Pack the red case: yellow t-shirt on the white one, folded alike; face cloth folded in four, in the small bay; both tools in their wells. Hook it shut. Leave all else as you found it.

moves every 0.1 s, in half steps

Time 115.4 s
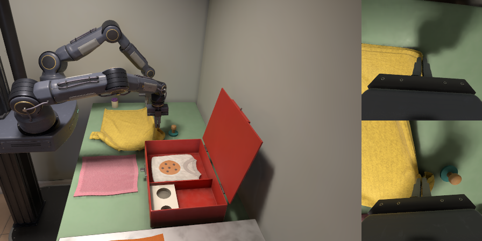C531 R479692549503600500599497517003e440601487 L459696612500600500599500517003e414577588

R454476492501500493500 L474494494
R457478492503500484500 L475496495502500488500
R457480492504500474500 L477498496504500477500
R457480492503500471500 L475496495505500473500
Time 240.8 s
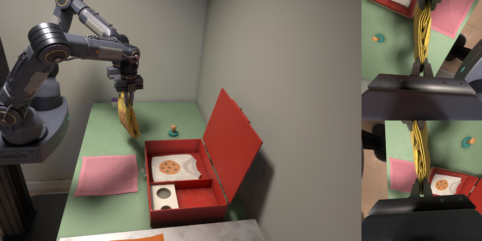C531 R452635498497600506590500544009e409555434 L439635525503600494410500457008e375544564

R492498482500534500500 L524500497498534499500
R489498482500536500500 L522498495500534500500
R489498485500534500500 L521498494500532500500
R492498491500520500500 L512498495501520498500
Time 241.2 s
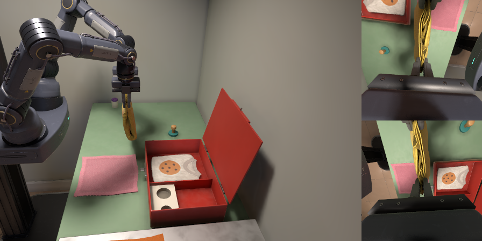C531 R450635494498600507598500518009e404552432 L445635523501600493402500482008e381547564

hold
hold
hold
hold
B501498500
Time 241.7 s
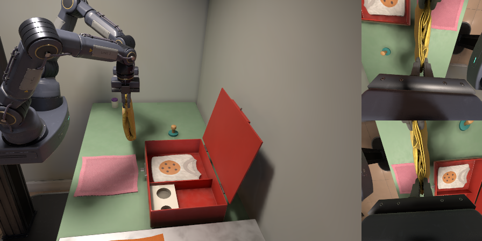C531 R450635494498600507599500517009e404552432 L445635523502600493401500483008e381547564

B507492500
B515482500
B524471500
B532462500
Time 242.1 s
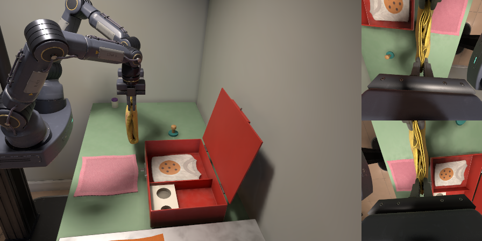C531 R459635486499600507599500517009e411552426 L454635516502600493401501483008e388547558

B537457500
B538454500
B539453500
B537456500
